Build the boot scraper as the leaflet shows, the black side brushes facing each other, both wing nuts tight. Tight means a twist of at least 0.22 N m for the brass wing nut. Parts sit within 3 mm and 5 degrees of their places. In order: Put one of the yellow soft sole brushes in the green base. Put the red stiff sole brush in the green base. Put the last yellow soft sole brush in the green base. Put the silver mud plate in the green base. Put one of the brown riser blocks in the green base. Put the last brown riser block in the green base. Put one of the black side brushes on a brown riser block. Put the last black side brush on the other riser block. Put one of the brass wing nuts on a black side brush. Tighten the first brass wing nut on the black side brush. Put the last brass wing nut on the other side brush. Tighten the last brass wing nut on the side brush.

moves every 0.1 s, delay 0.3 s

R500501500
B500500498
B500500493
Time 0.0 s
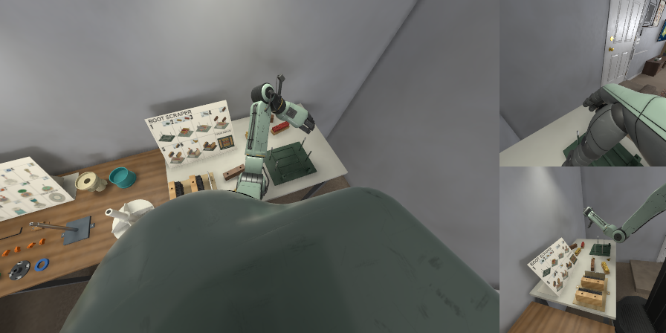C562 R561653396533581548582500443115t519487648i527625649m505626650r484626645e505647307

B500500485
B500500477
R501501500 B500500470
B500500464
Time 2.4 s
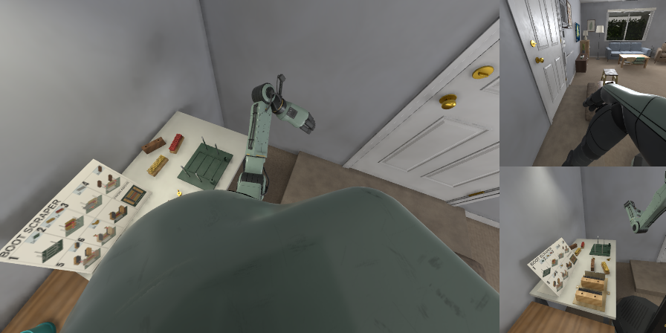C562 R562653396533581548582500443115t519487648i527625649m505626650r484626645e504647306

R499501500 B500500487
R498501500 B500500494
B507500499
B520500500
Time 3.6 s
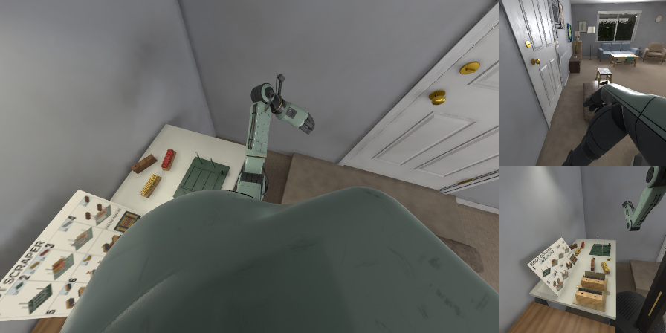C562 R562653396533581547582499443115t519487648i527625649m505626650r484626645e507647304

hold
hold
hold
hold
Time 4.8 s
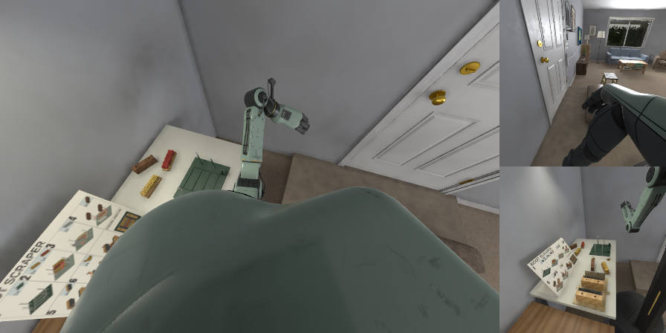C562 R553654393529584546589494455101t520496649i527615650m505617650r484617645e502650302

R492502498498496500500t500511500i500489500m500490500r500489500
R496502499499498500500t500510500i500490500m500490500r500489500
Rt500510500i500490500m500490500r500489500
Rt500503500i500495500m500495500r500495500
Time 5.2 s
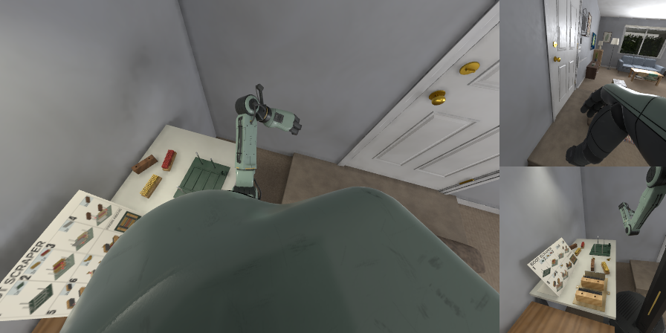C562 R545655391525586544594489468074t520509649i527602650m505602650r484604645e499654296

Rt500502500i500497500m500496500r500497500
Rt500503500
Rt500505499i500496499
Rt500501500i500499500
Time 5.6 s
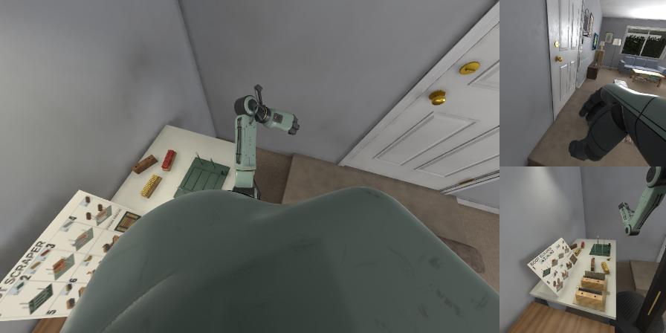C562 R544655390525586544594489469054t520519649i527592650m505592650r484592645e499654296

R500502500t500501500i500499500
Rt500499500i500501500
hold
hold
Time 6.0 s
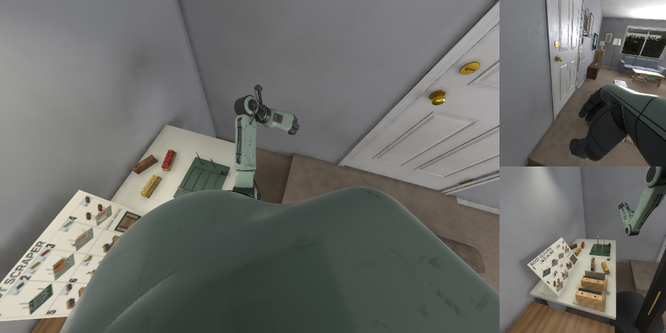C562 R544656390525586544594489469049t520522649i527590650m505590650r484592645e499654296

R492502498498496500500
R483503495497492499500
R474504492495488498500
R468505490494485498500
R466507489494483498500
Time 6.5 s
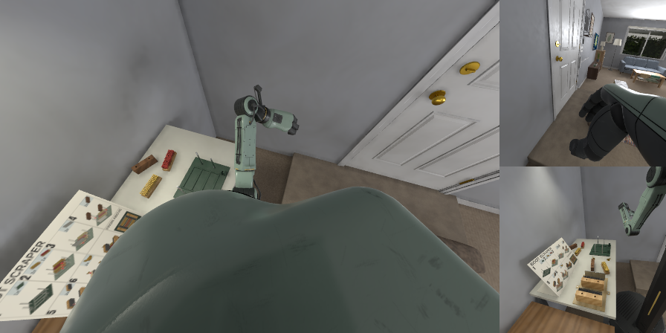C562 R543656390523587544595489471050t520521648i527590650m505590650r484592645e498655295

R466507489494482498500
R466507489495483499500
R465507489495483499500
R465507489495482498500
